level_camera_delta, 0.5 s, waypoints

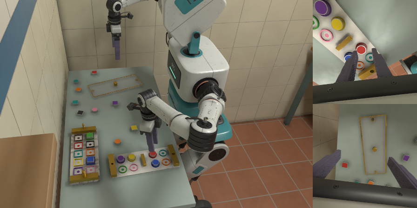R -185 813 1411, 0 100 0, 23 0 -97, 128. L 32 956 853, 13 99 -5, 30 1 96, 39. Base. Camera 1014, 3 64 76, 100 -5 0

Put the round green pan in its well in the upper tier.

R500500500500500500500 L468504694502446514505 B500500500
